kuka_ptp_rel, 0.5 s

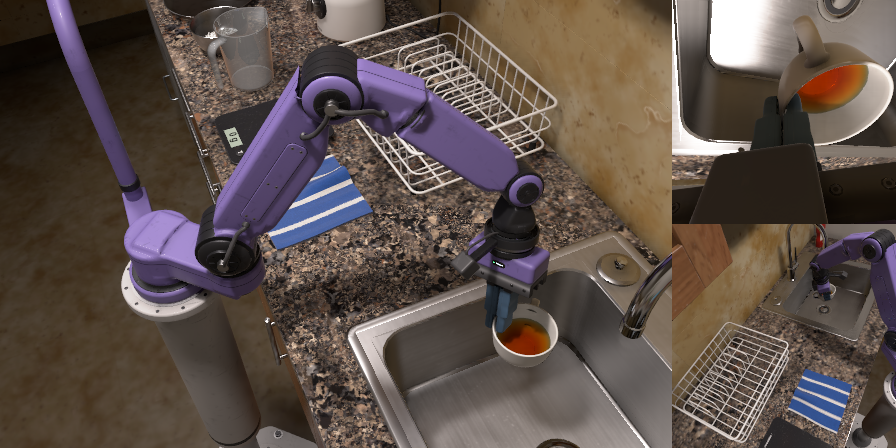R joints 46 -24 29 103 -20 53 -38, 413 -292 86, -15 -23 -96, 48 -87 13, 6. Camera 60 -725 876, 20 65 -73, 93 -36 -7

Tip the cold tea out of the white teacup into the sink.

PTP_REL {A1 1.12, A2 0.35, A3 -0.21, A4 -0.62, A5 3.41, A6 -0.72, A7 -4.33}
GRIP(1.0)
